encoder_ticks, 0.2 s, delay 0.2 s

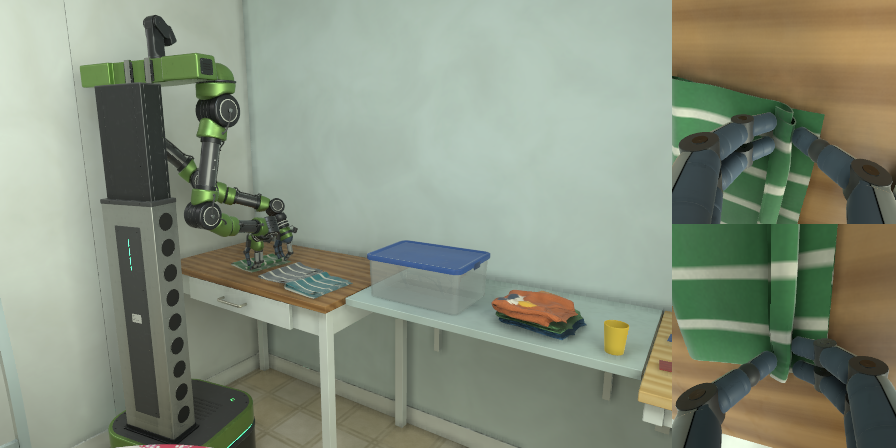R joints 11 -21 100 60 -79 82, 348 -131 806, 11 31 -94, -25 -91 -33, 12, tips 0 -15 144, 12 14 146, -12 14 146. L joints -43 37 34 26 -57 104, 514 -192 806, 16 19 -97, -26 -94 -23, 13, tips 0 15 145, 12 -15 146, -12 -15 146. Torso joints 718. Base. Camera -1348 -1396 1400, 88 44 -20, 44 -90 -2
2173,1806,3188,2736,1145,2979,12,0,-15,144,12,14,146,-12,14,146,1558,2472,2436,2340,1402,3227,13,0,15,145,12,-15,146,-12,-15,146,718,0,0,2048

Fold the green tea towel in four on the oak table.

2172,1801,3214,2674,1137,3005,27,0,-23,145,12,21,147,-12,21,147,1562,2460,2454,2411,1413,3190,26,0,22,145,12,-21,147,-12,-21,146,718,0,0,2048
